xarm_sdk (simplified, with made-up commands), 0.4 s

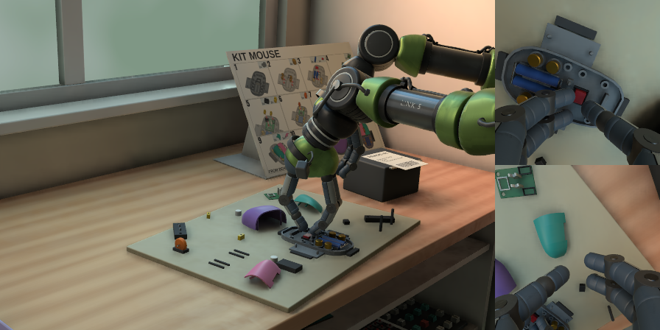R 467 -1 93, 0 0 -100, -60 -80 0, 15, tips 0 -16 145, 12 15 147, -12 15 146. L 423 143 36, -4 1 -100, 96 27 -4, 6, tips 0 12 145, 12 -11 146, -12 -11 146. Base. Camera -137 1069 457, 58 -77 -29, -79 -61 3
right.set_servo_cartesian([467.2, -1.4, 92.8, -179.9, -0.3, -36.6])
right.set_gripper_position(99)
right.move_thumb(0.0, -16.4, 145.5)
right.move_index(11.5, 15.2, 146.8)
right.move_middle(-11.5, 15.5, 146.4)
left.set_servo_cartesian([423.0, 143.5, 36.3, -177.7, -1.2, 105.7])
left.set_gripper_position(42)
left.move_thumb(0.0, 12.4, 145.0)
left.move_index(11.5, -11.0, 146.5)
left.move_middle(-11.5, -10.9, 146.2)
base.move(0.0, 0.0, 0.0)

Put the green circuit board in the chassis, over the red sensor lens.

right.set_servo_cartesian([467.3, -1.4, 92.8, -180.0, -0.3, -36.6])
right.move_thumb(0.0, -16.0, 145.4)
right.move_index(11.5, 15.1, 146.0)
right.move_middle(-11.5, 15.6, 146.4)
left.set_servo_cartesian([423.1, 143.0, 49.3, -177.8, -1.1, 105.7])
left.set_gripper_position(41)
left.move_thumb(0.0, 12.0, 145.2)
left.move_index(11.5, -11.2, 146.5)
left.move_middle(-11.5, -10.9, 146.1)
base.move(0.1, -0.2, 0.0)
